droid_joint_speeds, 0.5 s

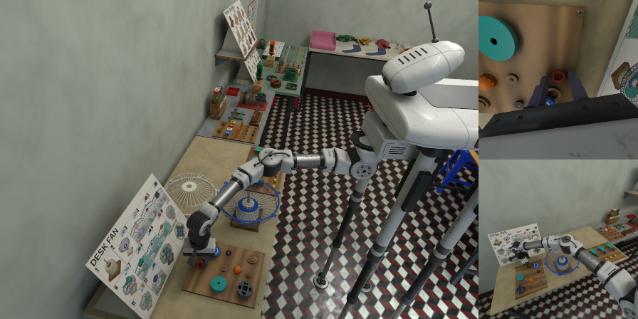R joints 2 90 -104 56 -83 79 140, 842 284 23, 1 -1 -100, 100 6 1, 39. Torso joints 648. Base. Camera 732 970 1044, -1 -79 -61, -100 -2 5

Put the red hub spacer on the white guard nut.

[-0.01, -0.02, -0.01, -0.01, -0.01, -0.01, -0.01, 1.00, 0.000, 0.000, 0.000, 0.000]
